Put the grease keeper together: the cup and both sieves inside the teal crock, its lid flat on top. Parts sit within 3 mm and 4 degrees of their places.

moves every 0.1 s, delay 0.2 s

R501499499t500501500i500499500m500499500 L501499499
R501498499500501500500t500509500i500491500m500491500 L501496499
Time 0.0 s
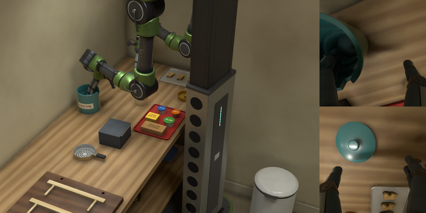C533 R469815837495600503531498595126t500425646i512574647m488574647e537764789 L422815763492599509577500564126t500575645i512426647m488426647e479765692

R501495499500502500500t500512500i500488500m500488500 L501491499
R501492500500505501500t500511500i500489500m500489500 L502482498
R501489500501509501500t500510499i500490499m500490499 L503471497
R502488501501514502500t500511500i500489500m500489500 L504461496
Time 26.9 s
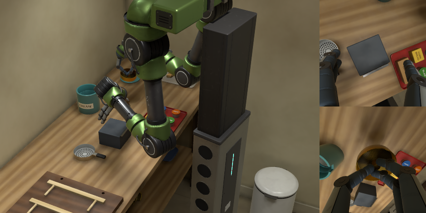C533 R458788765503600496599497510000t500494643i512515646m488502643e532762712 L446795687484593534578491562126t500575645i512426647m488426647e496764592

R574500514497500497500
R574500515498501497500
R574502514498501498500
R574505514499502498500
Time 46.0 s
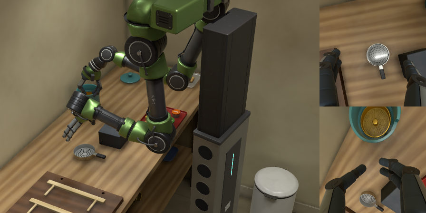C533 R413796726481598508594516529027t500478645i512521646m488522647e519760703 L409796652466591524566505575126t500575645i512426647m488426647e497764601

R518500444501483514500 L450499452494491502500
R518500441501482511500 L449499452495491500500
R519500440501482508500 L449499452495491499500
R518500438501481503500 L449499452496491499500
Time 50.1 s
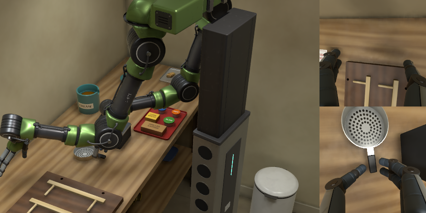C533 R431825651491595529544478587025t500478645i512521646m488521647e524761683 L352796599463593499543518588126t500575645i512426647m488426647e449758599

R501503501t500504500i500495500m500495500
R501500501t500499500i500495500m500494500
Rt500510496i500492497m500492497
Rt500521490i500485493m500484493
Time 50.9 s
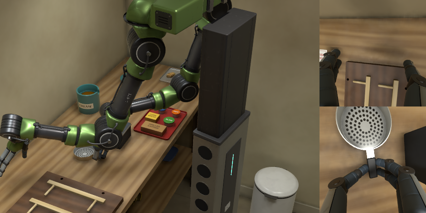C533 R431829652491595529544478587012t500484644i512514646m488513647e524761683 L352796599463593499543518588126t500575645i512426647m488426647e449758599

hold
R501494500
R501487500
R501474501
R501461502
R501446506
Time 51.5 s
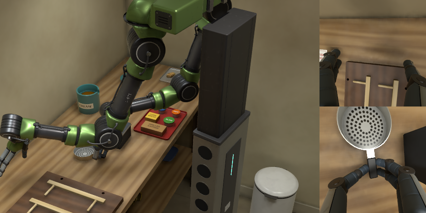C533 R431829652491595529544478587012t500485644i512514646m488513646e524761683 L352796599463593499543518588126t500575645i512426647m488426647e449758599

R501436512
R501432521500498499500
R500433531500497498500
R499441543500496498500
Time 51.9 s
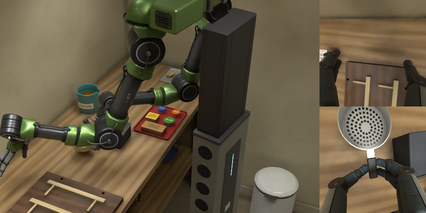C533 R431813653490595529544478587012t500485644i512514646m488513646e525761684 L352796599463593499543518588126t500575645i512426647m488426647e449758599

R499450553499495498500
R498462563499494498500
R498473569499494498500
R497484573500494498500
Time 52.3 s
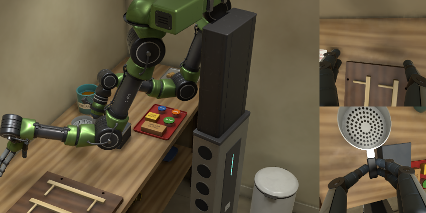C533 R430794665491596527540478589012t500485644i512514646m488513646e523761687 L352796599463593499543518588126t500575645i512426647m488426647e449758599

R498492575500495497500
R498496576500495497500
R498498576500495498500
R498499576500494498500
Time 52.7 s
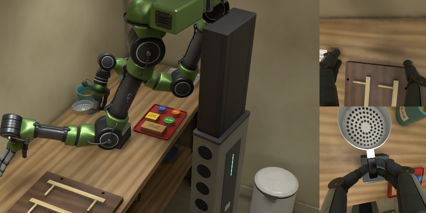C533 R429787688492596526533479592012t500485644i512514646m488513646e521761693 L352796599463593499543518588126t500575645i512426647m488426647e449758599

R498499576500494499500
R498500576500495499500
R498500575500495499500
R497501572501496499500
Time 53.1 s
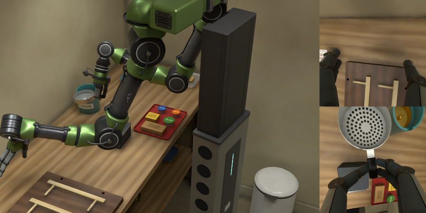C533 R428787712493597524527478594012t500485644i512514646m488513646e517759700 L352796599463593499543518588126t500575645i512426647m488426647e449758598

R498502568501496499500
R499504559501497499500
R500505549500498499500
R500506534500499499500
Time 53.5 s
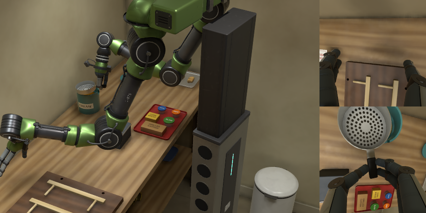C533 R427787733493597524522478595012t500485644i512514646m488513646e512756709 L352796599463593499543518588126t500575645i512426647m488426647e449758598

R500507522
R501505511
hold
hold
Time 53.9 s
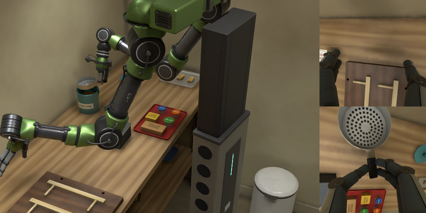C533 R426790749494597523520478596012t500485644i512514646m488513646e509753715 L352796599463593499543518588126t500575645i512426647m488426647e449758598

hold
R502504500500500501500
R502508500501499502500t500526487i500477488
R503513501501499503500
R503515501501499503500
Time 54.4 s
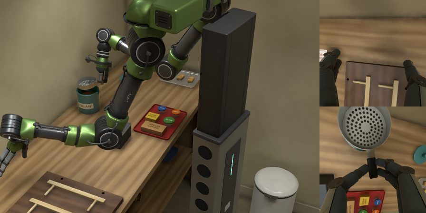C533 R426791750494597524520478595012t500485644i512514646m488513646e509753715 L352796599463593499543518588126t500575645i512426647m488426647e449758598

R503515501
R502513500500500502500
R501512500
R500511500
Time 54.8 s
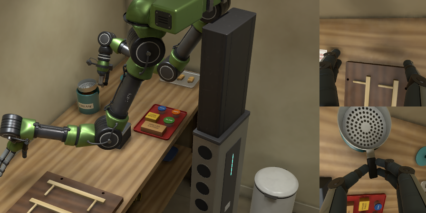C533 R427795750491597525520477595012t500485644i512514646m488513646e511754714 L352796599463593499543518588126t500575645i512426647m488426647e449758598

R501513500500500503500
R502516500501500506500
R504519500501500508500
R505520500502500509500
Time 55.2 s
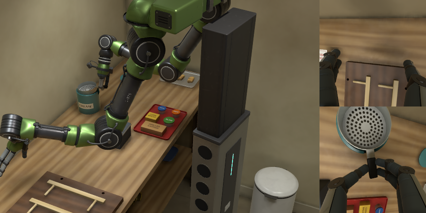C533 R426799750490596525520478595012t500485644i512514646m488513646e512755714 L352796599463593499543518588126t500575645i512426647m488426647e449758598

R504519500501500507500
R503516500
R502510500 L501499500
hold
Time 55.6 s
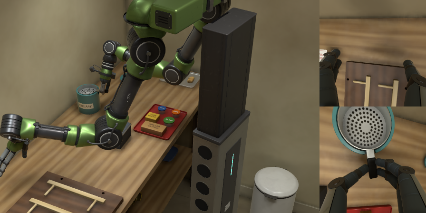C533 R427805750483595526522478595012t500485644i512514646m488513646e517757712 L352796599463593499543518588126t500575645i512426647m488426647e449758598

hold
R501499500
hold
hold
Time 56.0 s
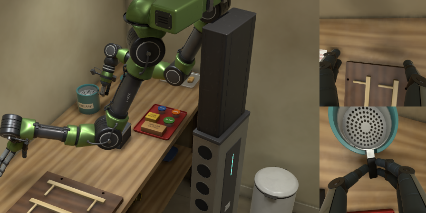C533 R427809750481595526522478595012t500485644i512513646m488513646e518758711 L352796599463593499543518588126t500575645i512426647m488426647e449758598

Rt500514494i500488495m500488495
Rt500501500i500499500m500499500
Rt500499500i500501500m500501500
Rt500498500i500502500m500502500
Rt500498500i500502500m500503500
hold
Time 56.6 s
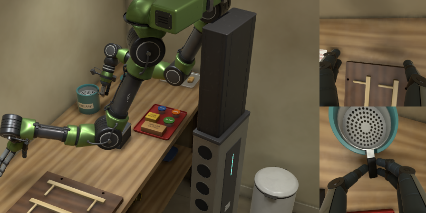C533 R427809750481595526522478595016t500482645i512515647m488515647e518758711 L352796599463593499543518588126t500575645i512426647m488426647e449758598

hold
Ri500503500m500503500
Rt500499500
Ri500503500
Rt500498501
Rm500501500
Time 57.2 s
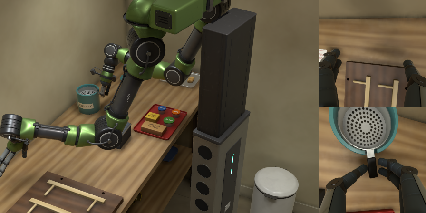C533 R427809750480595526522478595021t500481645i512519647m488519647e518758711 L352796599463593499543518588126t500575645i512426647m488426647e449758598

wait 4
R502500501
hold
hold
hold
R502494499
R504488497t500496500i500504500m500504500
R506479496t500494500i500506500m500506500
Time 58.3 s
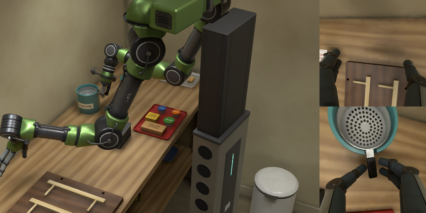C533 R427809750480595526522478595025t500479646i512520647m488520647e518758711 L352796599463593499543518588126t500575645i512426647m488426647e449758598

R509473497
R514472509499502501500
R519475522499504503500
R524482537497509506500
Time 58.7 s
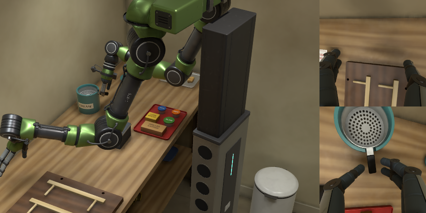C533 R428804749480595526522478595034t500474646i512525647m488525647e519758711 L352796599463593499543518588126t500575645i512426647m488426647e449758598

R526488546496513509500
R526492550495517511500
R525495551496519512500
R525497550496520511500
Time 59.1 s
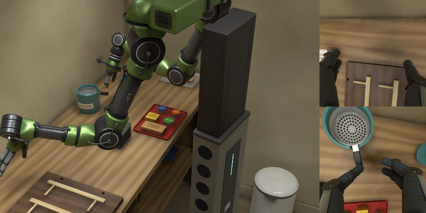C533 R434797758477594525530482594036t500473646i512526647m488526647e522759713 L352796599463593499543518588126t500575645i512426647m488426647e449758598

R524498550496521511500
R524499550496522509500
R523500551497522508500
R523501552497523505500
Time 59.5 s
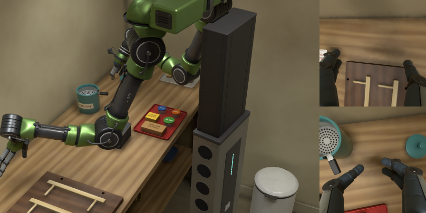C533 R442796775471592526551492586036t500473646i512526647m488526647e528760716 L352796599463593499543518588126t500575645i512426647m488426647e449758598

R522503553497523504500
R521506552497523502500
R520509552498523501500
R518513551499524500500
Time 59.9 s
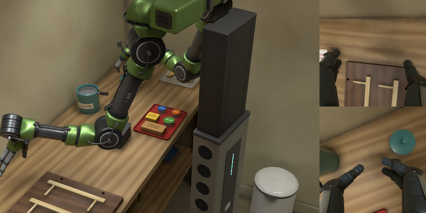C533 R448796789471591529569499573036t500473646i512526647m488526647e530759720 L352796599463593499543518588126t500575645i512426647m488426647e449758598

R516518549500524499500
R513524547501522499500
R510530543502519499500
R506532537502515500500
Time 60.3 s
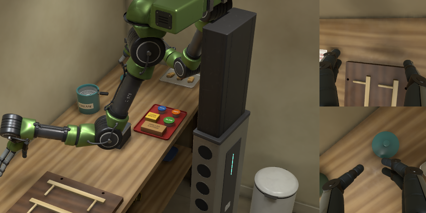C533 R455800808479592533587502549036t500473646i512526647m488526647e529757726 L352796599463593499543518588126t500575645i512426647m488426647e449758598

R503532528502510500500
R501526519
R500519511
R501510505
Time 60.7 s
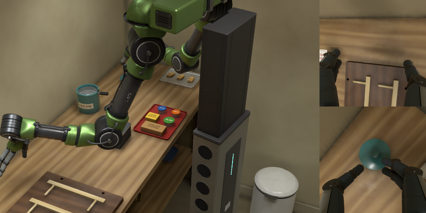C533 R457810821487592538595501532036t500473646i512526647m488526647e527754732 L352796599463593499543518588126t500575645i512426647m488426647e449758598

R501504502
hold
hold
hold
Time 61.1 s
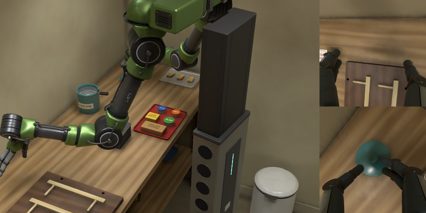C533 R457815824487591539595500531036t500473646i512526647m488526647e526753734 L352796599463593499543518588126t500575645i512426647m488426647e449758598

hold
hold
R500499499
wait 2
R500503501
R500507503
R499514506500501500500
R498519508
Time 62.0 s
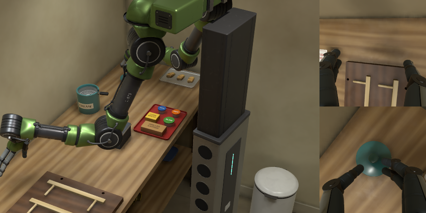C533 R457815824487591539595500531036t500473646i512526647m488526647e525752734 L352796599463593499543518588126t500575645i512426647m488426647e449758598

R497523509
R497523509t500505500i500496500m500495500
R498519508i500495500
R499514506500500500500t500505500i500495500m500495500
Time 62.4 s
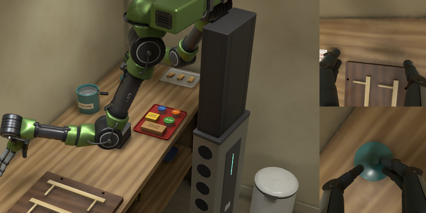C533 R456820826488591539595500530036t500473646i512526647m488526647e523750738 L352796599463593499543518588126t500575645i512426647m488426647e449758598

Rt500505500i500495500m500495500
Rt500505500i500495500m500495500
Rt500505500i500495500m500495500
Rt500501500i500495500m500501500
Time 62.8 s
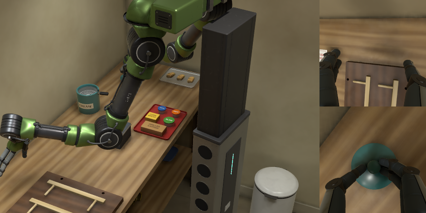C533 R455826829488591539595500530025t500478646i512521647m488521647e521746742 L352796599463593499543518588126t500575645i512426647m488426647e449758598

Rt500502499i500499499m500498499
Rt500508497i500495498m500494498
Rt500513495i500491497m500490497
Rt500516494i500488496m500488496
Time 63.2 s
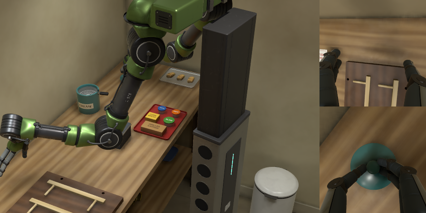C533 R455826829488591539595500530021t500481646i512518647m488519646e521746742 L352796599463593499543518588126t500575645i512426647m488426647e449758598

Rm500488496
hold
R501497499
R501493499
R501483499500500500500
R501471499
R499457497
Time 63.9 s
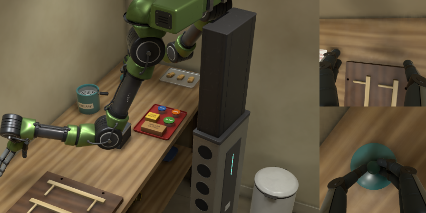C533 R455826829488591539595500530018t500482645i512517646m488518646e521747742 L352796599463593499543519588126t500575645i512426647m488426647e449758598

R497445493500499500500
R492438486500497500500
R487437478500493500500
R482442469500490500500
